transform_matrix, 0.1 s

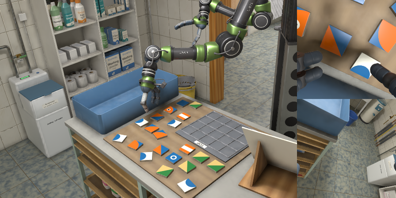R 445 -162 228, 73 46 -50, 68 -45 58, 126, tips 0 -75 146, 12 74 147, -12 74 147. L 574 412 84, -2 1 -100, 30 95 1, 62, tips 0 40 139, 12 -39 140, -12 -39 140. Base. Camera 306 1659 815, 19 -86 -48, -98 -16 -10
right matrix: -0.040 0.683 0.729 0.445 0.763 -0.450 0.463 -0.162 0.645 0.575 -0.504 0.228; gripper: 0.126; thumb: 0.000 -0.075 0.146; index: 0.012 0.074 0.147; middle: -0.012 0.074 0.147
left matrix: -0.955 0.297 -0.017 0.574 0.297 0.955 0.012 0.412 0.020 0.006 -1.000 0.084; gripper: 0.062; thumb: 0.000 0.040 0.139; index: 0.012 -0.039 0.140; middle: -0.012 -0.039 0.140
base: 0.000 0.000 0.000

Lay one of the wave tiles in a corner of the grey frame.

right matrix: -0.040 0.683 0.730 0.446 0.764 -0.450 0.463 -0.162 0.644 0.576 -0.504 0.228
left matrix: -0.786 0.619 0.011 0.607 0.619 0.785 0.015 0.438 0.001 0.019 -1.000 0.057
